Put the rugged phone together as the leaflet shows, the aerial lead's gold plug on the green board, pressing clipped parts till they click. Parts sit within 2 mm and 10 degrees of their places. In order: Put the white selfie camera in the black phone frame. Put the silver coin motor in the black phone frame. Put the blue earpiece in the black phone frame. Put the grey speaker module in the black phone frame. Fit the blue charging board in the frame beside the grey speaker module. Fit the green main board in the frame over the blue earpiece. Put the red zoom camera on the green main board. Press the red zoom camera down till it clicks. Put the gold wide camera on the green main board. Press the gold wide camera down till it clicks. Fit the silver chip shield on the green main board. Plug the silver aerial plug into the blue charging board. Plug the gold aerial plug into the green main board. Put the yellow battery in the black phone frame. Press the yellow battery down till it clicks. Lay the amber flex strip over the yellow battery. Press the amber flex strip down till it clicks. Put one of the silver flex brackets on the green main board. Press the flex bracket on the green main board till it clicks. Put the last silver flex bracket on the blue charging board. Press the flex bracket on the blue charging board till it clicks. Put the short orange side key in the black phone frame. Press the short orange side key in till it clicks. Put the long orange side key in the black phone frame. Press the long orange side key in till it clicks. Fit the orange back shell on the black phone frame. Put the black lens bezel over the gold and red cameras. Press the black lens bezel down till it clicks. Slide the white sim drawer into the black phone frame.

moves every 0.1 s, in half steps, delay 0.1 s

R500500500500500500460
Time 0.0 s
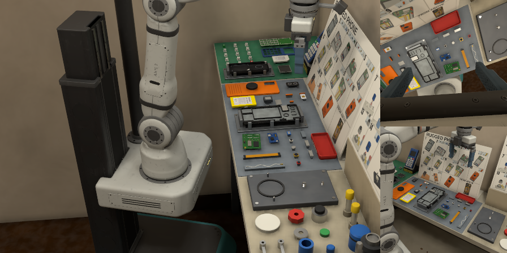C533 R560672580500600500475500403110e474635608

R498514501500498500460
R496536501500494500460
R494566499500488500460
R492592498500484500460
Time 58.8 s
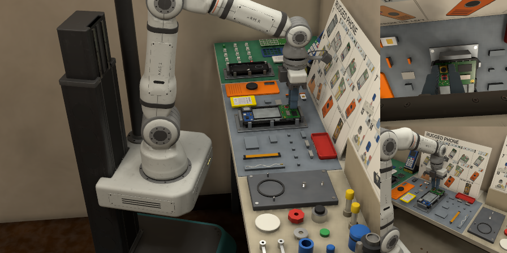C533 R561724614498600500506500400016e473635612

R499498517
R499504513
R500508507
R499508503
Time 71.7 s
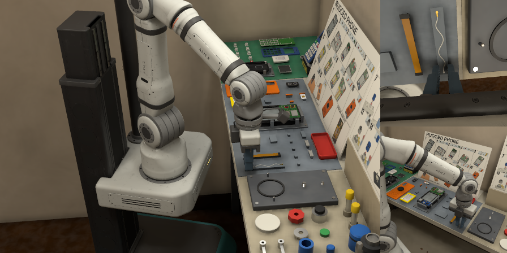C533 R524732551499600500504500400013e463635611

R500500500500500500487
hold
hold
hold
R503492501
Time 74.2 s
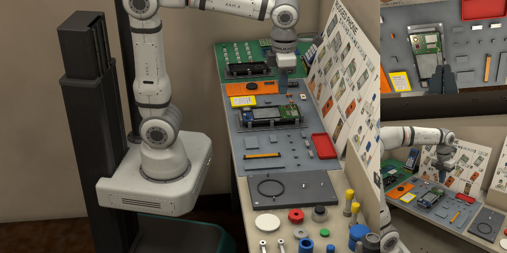C533 R551704599499600500505500400002e459635612

hold
R501500502500498500500
hold
hold
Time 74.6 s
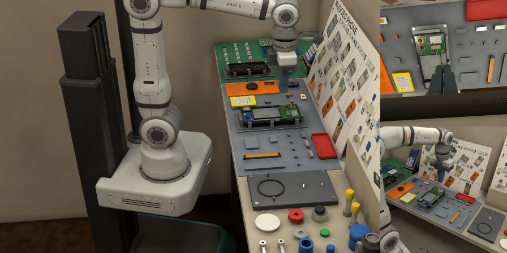C533 R551704600499600500506500400002e460635612

hold
hold
hold
hold
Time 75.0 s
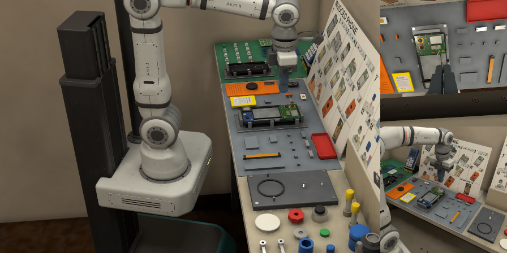C533 R551704600499600500506500400002e460635612

hold
hold
hold
hold
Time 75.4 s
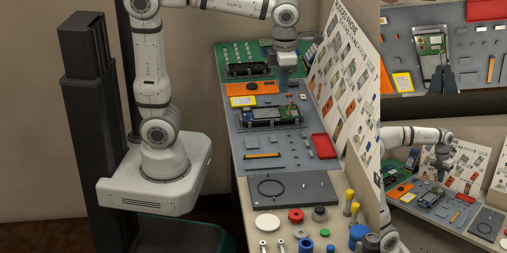C533 R551704600499600500506500400002e460635612

hold
hold
hold
R487506499
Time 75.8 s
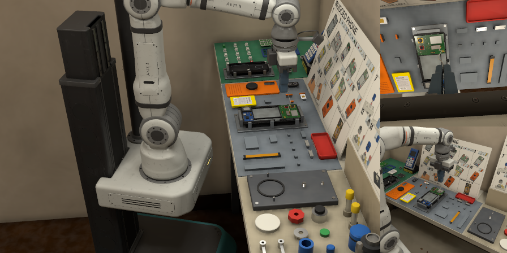C533 R551704600499600500506500400002e460635612

R470516498
R451526498
R440538499
R438548497
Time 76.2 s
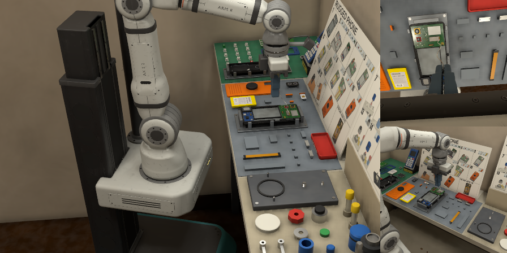C533 R542709600500600500506500400002e451635613

R443556497
R456554498
R468546499
R480534499
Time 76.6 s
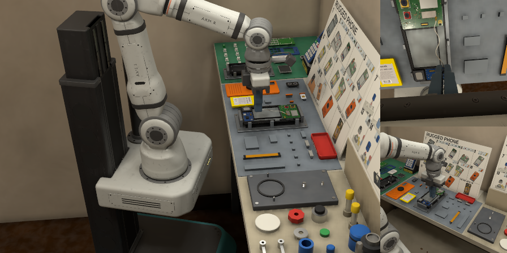C533 R532720600500600500506500400002e444636615

R487524499
R494512499
hold
R500500500
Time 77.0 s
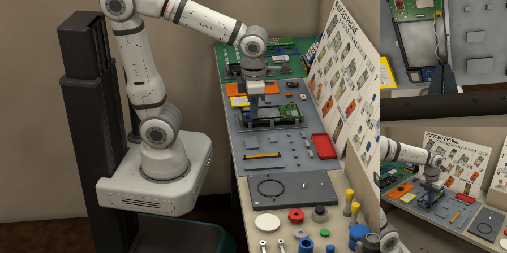C533 R531724599500600500506500400002e444636615

hold
hold
hold
hold
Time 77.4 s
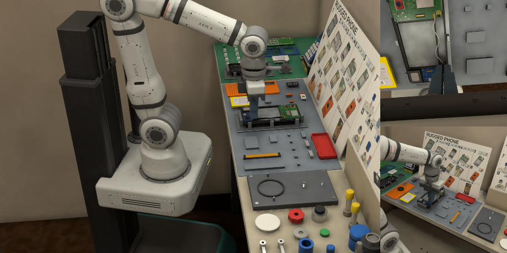C533 R531724599499600500506500400002e444636615

hold
hold
hold
hold
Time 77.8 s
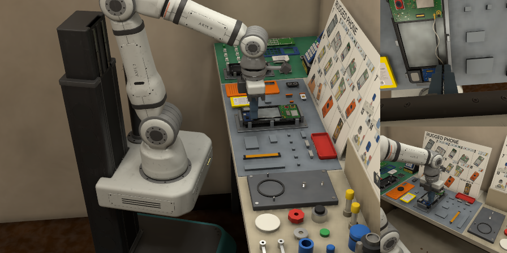C533 R531724599499600500506500400002e444636615

hold
hold
hold
hold
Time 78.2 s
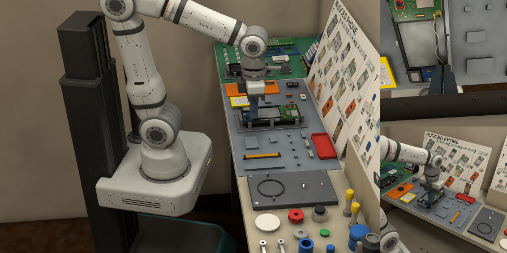C533 R531724599499600500506500400002e444636615

hold
hold
hold
R500502500
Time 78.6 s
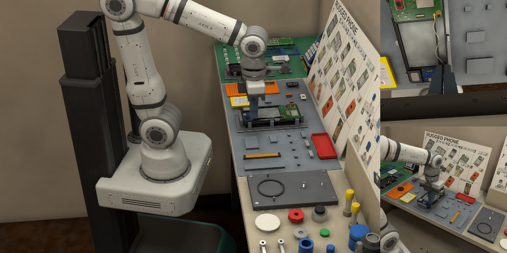C533 R531724599499600500506500400002e444636615

R500506500501502497500
R500506500
R500504500501500497500
R502506499
